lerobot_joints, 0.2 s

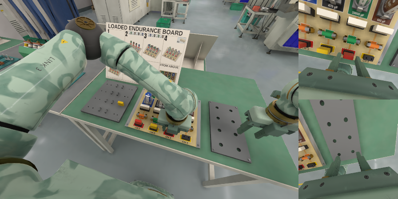R joints 80 62 -76 119 120 -114 94, 418 -284 103, 0 0 -100, 0 -100 0, 49. L joints 107 8 -115 112 108 -77 126, 369 -4 50, 7 0 -100, 1 -100 0, 43. Torso joints 324. Base. Head 17 50. Camera 145 23 496, 62 19 -76, 29 -96 0
{"right_j1.pos": 80.4, "right_j2.pos": 62.3, "right_j3.pos": -75.7, "right_j4.pos": 119.3, "right_j5.pos": 120.0, "right_j6.pos": -114.0, "right_j7.pos": 93.6, "right_grip.pos": 45, "left_j1.pos": 106.9, "left_j2.pos": 7.6, "left_j3.pos": -115.1, "left_j4.pos": 111.5, "left_j5.pos": 107.5, "left_j6.pos": -77.2, "left_j7.pos": 125.8, "left_grip.pos": 39, "t1.pos": 323.9, "forward.pos": 0.0, "left.pos": 0.0, "turn_left.pos": 0.0, "pan.pos": 17.1, "tilt.pos": 49.7}

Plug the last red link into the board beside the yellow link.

{"right_j1.pos": 80.4, "right_j2.pos": 62.3, "right_j3.pos": -75.7, "right_j4.pos": 119.3, "right_j5.pos": 120.0, "right_j6.pos": -114.0, "right_j7.pos": 93.6, "right_grip.pos": 45, "left_j1.pos": 109.3, "left_j2.pos": 8.6, "left_j3.pos": -113.0, "left_j4.pos": 111.1, "left_j5.pos": 113.8, "left_j6.pos": -78.6, "left_j7.pos": 122.8, "left_grip.pos": 39, "t1.pos": 324.0, "forward.pos": 0.0, "left.pos": -0.2, "turn_left.pos": 0.0, "pan.pos": 17.1, "tilt.pos": 49.7}
